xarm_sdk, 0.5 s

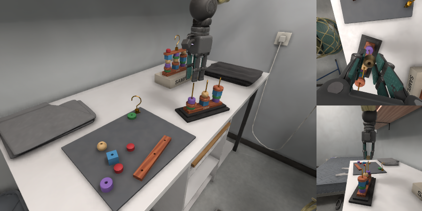R 640 -209 965, -1 0 -100, 82 -57 -1, 27. Camera 457 412 1204, 41 -75 -52, -87 -49 1
arm.set_servo_cartesian([639.7, -208.6, 965.0, -179.4, 0.3, 55.1])
arm.set_gripper_position(206)

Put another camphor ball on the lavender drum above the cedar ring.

arm.set_servo_cartesian([639.0, -209.3, 951.5, -179.4, 0.3, 55.1])
arm.set_gripper_position(133)
